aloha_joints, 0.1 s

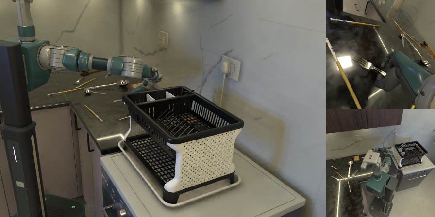R joints 72 80 -95 79 130 -75 -100, 404 -423 18, -9 1 -100, 5 100 0, 11, tips 17 28 106, 18 65 108, 7 44 74, -10 40 66, -22 39 60. Torso joints 720. Base. Camera -1191 -1003 761, 88 23 -41, 27 -96 4
[1.264, 1.400, -1.661, 1.374, 2.272, -1.311, -1.741, 0.12, 0.017, 0.028, 0.106, 0.018, 0.065, 0.108, 0.007, 0.044, 0.074, -0.010, 0.040, 0.066, -0.022, 0.039, 0.060, 0.720, 0.000, 0.000, 0.000]

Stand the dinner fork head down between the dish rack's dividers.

[1.259, 1.396, -1.662, 1.374, 2.273, -1.303, -1.742, 0.12, 0.017, 0.028, 0.106, 0.017, 0.066, 0.108, 0.007, 0.044, 0.074, -0.010, 0.040, 0.066, -0.021, 0.039, 0.060, 0.720, 0.000, 0.000, 0.000]
